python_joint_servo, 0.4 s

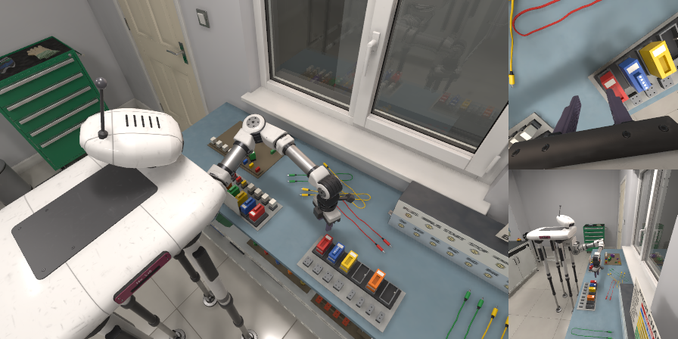R joints -13 106 92 116 77 82 -78, 550 -314 133, 0 0 -100, -41 -91 0, 44. Torso joints 592. Base. Camera 6 -587 1127, 43 51 -75, 67 -73 -10
arm.servo_j([-0.229, 1.842, 1.598, 2.018, 1.341, 1.426, -1.353])
arm.gripper.move(0.044)
torso.move(0.592)
base.move(0.000, 0.000, 0.000)

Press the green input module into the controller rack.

arm.servo_j([-0.589, 1.803, 1.543, 2.170, 1.366, 1.465, -0.805])
